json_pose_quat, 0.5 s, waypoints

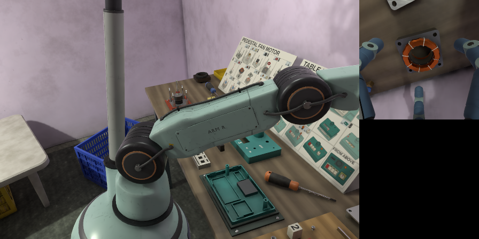R 606 -259 75, -1 1 -100, 80 60 0, 119, tips 0 -68 147, 58 33 146, -58 33 146. Base. Camera -76 -557 633, 20 84 -50, 95 -29 -9
{"arm": {"position": [0.606, -0.259, 0.075], "rotation": [0.004, -0.449, -0.893, -0.002], "gripper": 0.119, "thumb": [0.000, -0.068, 0.147], "index": [0.058, 0.033, 0.146], "middle": [-0.058, 0.033, 0.146]}, "base": [0.000, 0.000, 0.000]}

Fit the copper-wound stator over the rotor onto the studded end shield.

{"arm": {"position": [0.606, -0.259, 0.053], "rotation": [0.002, -0.442, -0.897, -0.003], "gripper": 0.118, "index": [0.059, 0.033, 0.146], "middle": [-0.059, 0.033, 0.146]}}
